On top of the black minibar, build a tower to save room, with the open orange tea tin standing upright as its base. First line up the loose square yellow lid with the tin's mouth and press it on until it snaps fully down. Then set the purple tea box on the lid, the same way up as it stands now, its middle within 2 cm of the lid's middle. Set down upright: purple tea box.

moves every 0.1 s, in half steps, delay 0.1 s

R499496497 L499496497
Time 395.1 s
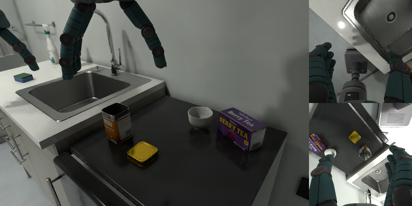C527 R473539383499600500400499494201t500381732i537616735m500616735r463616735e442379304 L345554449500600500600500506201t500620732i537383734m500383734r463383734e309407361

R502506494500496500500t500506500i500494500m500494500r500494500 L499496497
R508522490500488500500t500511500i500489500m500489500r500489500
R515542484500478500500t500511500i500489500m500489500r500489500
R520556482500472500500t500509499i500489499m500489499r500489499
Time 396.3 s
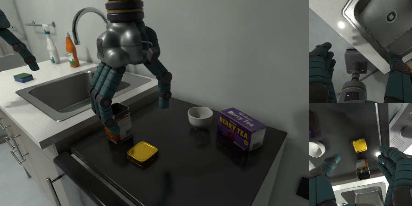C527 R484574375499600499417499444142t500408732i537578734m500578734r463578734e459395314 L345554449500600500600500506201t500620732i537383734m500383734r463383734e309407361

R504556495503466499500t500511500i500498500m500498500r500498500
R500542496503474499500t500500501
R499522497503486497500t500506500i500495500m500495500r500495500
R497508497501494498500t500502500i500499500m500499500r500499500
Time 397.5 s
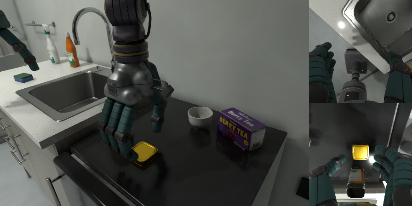C527 R485597375499600499433499426101t500432732i537562734m500562734r463562734e469412325 L345554449500600500600500506201t500620732i537383734m500383734r463383734e309407361

R497538497t500505500
R497524497t500502500r500498500
R497518497t500510500i500495500m500495500r500495500
R499512497t500502500i500499500m500499500r500499500
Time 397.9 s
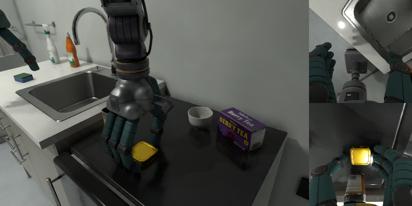C527 R485605375500600500433499426094t500437732i537560734m500560734r463559734e470417329 L345554449500600500600500506201t500620732i537383734m500383734r463383734e309407360

Rt500509499i500495500m500495500r500495500
Rt500499500i500501500m500500501r500501500
hold
R498504499t500500501i500500501r500500501
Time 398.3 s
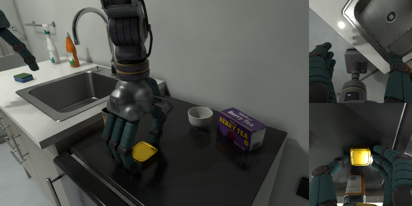C527 R485605375499600499433499426090t500441731i537559734m500559734r463559734e471417329 L345554449500600500600500506201t500620732i537383734m500383734r463383734e309407361

Rt500506500i500494500m500494500r500494500
Rt500511500i500488500m500488500r500488500
Rt500511500i500488500m500488500r500488500
Rt500501500i500499500m500499500r500499500
Rt500508498i500499499m500496499r500499499
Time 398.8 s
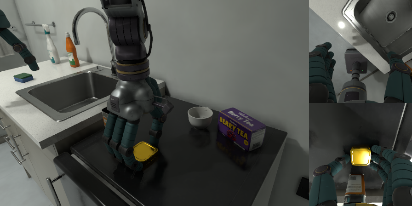C527 R485604375500600500433499426078t500447732i537550735m500553735r463549735e470417329 L345554449500600500600500506201t500620732i537383734m500383734r463383734e309407361

Rt500518496i500495498m500491498r500495498
Rt500523494i500490498m500487498r500491498
R497504497t500521495m500486498
Rt500523495i500488499m500484498r500489499
hold
R497482497
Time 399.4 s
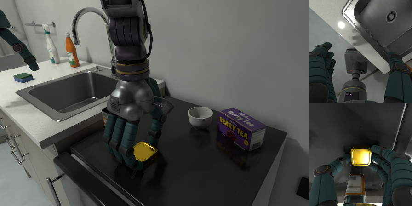C527 R485605375500600500433499426075t500450731i537549734m500553734r463549734e470417329 L345554449500600500600500506201t500620732i537383734m500383734r463383734e309407361

R499450497498500499500
R497408501496500499500
R496376505494500498500
R485368516492502499500
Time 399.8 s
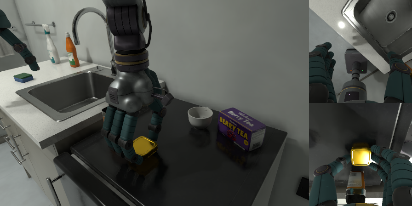C527 R485593375501600498433499426075t500449731i537549734m500553734r463549734e465406323 L345554449500600500600500506201t500620732i537383734m500383734r463383734e309407361

R469374533491502501500
R451398558488502502500
R436426580488502502500
R421456595489500500500
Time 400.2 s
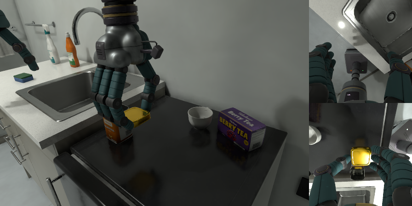C527 R478570383500600493432495427075t500449731i537549734m500553734r463549734e457397322 L345554449500600500600500506201t500620732i537383734m500383734r463383734e309407361

R414478601492500499500
R410492602492502499500 L497496497
R410496602494502500500
R420498591496500500500
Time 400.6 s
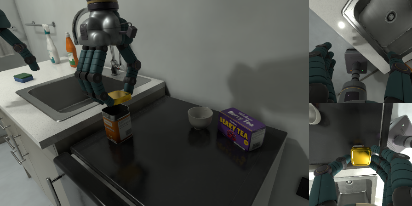C527 R461566403500599486431490428075t500449731i537549734m500553734r463549734e452404337 L345554449500600500600500506201t500620732i537383734m500383734r463383734e309407360

R435498571498500499500
R459496542500500500500
R483496517
R497496501
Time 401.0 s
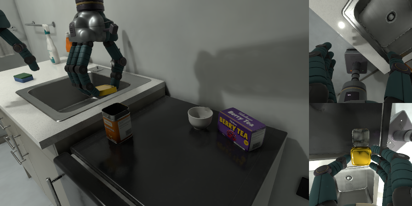C527 R450566417501598482431488429075t500449731i537549734m500553734r463549734e448408346 L345554449500600500600500506201t500620732i537383734m500383734r463383734e309407360

hold
hold
hold
R497494497
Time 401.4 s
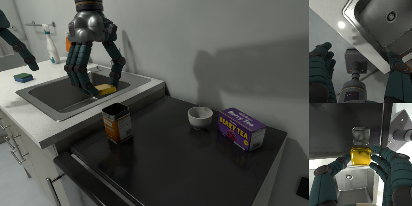C527 R450566417500599484431488428075t500449731i537549734m500553734r463549734e449408345 L345554449500600500600500507201t500620732i537383734m500383734r463383734e309407360

R498492495
hold
R500494496
hold
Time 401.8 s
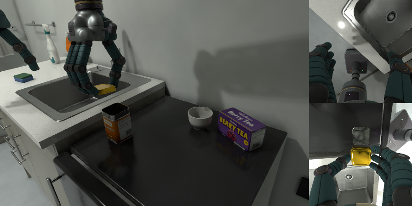C527 R450566417500599484431488428075t500449731i537549734m500553734r463549734e449407345 L345554449500600500600500506201t500620732i537383734m500383734r463383734e309407360

hold
R511510483
R525522469498502499500
R536532458
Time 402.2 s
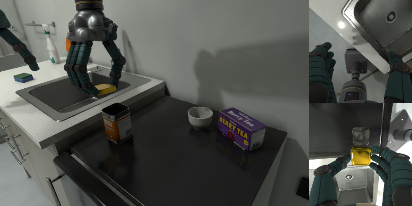C527 R452567415501599483431488428075t500449731i537549734m500553734r463549734e450408344 L345554449500600500600500506201t500620732i537383734m500383734r463383734e309407360

R537530461
R532524463
R528518468
R521510474
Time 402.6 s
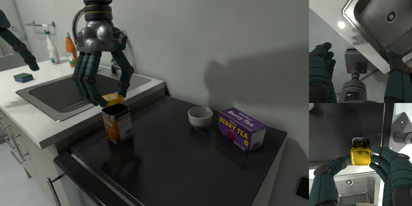C527 R458574408500599483431488429075t500449731i537549734m500553734r463549734e453409343 L345554449500600500600500506201t500620732i537383734m500383734r463383734e309407360

R520502478500502500500
R516498481
R510496480
R499496480
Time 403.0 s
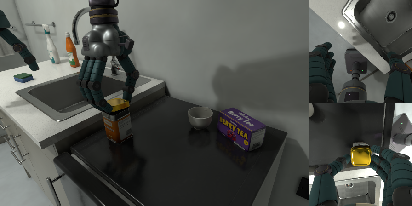C527 R463576404500599483430488430075t500449731i537549734m500553734r463549734e455409340 L345554449500600500600500506201t500620732i537383734m500383734r463383734e309407360

R493496480
R492500482507500499500
R497504486513500499500
R499506487517500500500
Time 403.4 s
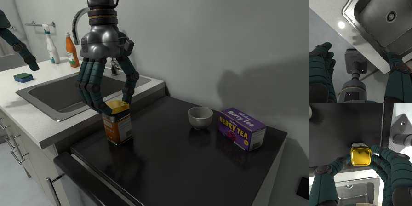C527 R463576400500599486430490429075t500449731i537549734m500553734r463549734e455406337 L345554449500600500600500506201t500620732i537383734m500383734r463383734e309407360

R496506488518500503500
R495504491516498502500
R496506494511500500500
R497502497506500500500
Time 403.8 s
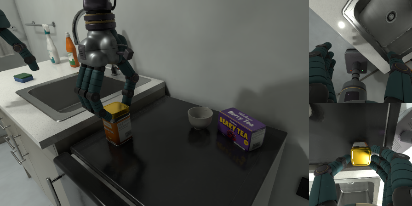C527 R463578399500600498431499428075t500449731i537549734m500553734r463549734e456403332 L345554449500600500600500506201t500620732i537383734m500383734r463383734e309407360

R496498499502500501500
hold
R497496497
R499496497
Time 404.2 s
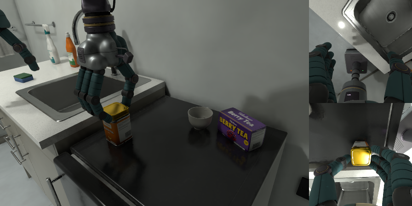C527 R462579399500600499430499428075t500449731i537549734m500553734r463549734e456403332 L345554449500600500600500506201t500620732i537383734m500383734r463383734e309407360

hold
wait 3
R496506499
R497516497
R495520496
